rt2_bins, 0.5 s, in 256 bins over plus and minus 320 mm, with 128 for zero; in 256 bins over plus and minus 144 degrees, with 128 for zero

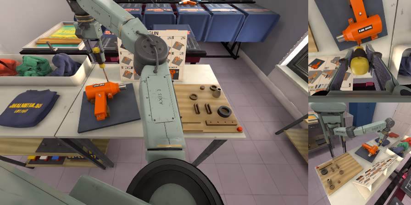R 645 462 231, -6 -1 -100, -27 96 1, 30. Base. Head 20 50. Camera 228 26 537, 60 22 -77, 34 -94 0

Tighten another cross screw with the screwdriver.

0 129 129 128 128 128 77 209 128 128 128 128 128
